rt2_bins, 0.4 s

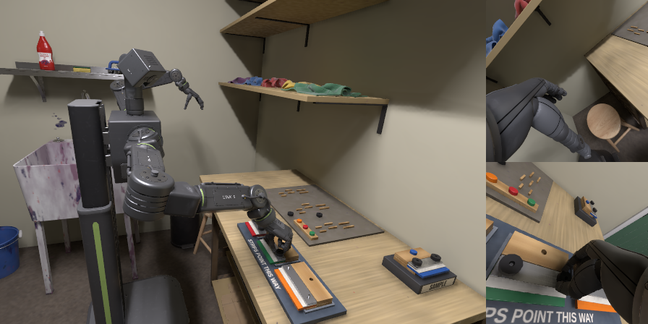R 427 -498 56, 1 0 -100, 89 -46 1, 8, tips 12 25 105, 15 54 105, 5 38 58, -8 35 52, -18 34 47. L 379 449 372, 0 0 -100, -100 0 0, 81, tips 13 10 103, 18 -89 104, 3 -90 105, -11 -90 102, -24 -88 86. Base. Camera 27 -1065 559, 39 87 -31, 92 -40 6

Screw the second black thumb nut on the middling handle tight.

0 128 128 128 128 128 128 206 126 112 132 126 143 132 128 128 128 128 128 128 128 128 128 128 128 128 128 128 128 0 128 128 128 128 128 128 128 128 128 128 128 128 128 128 128 128 128 128
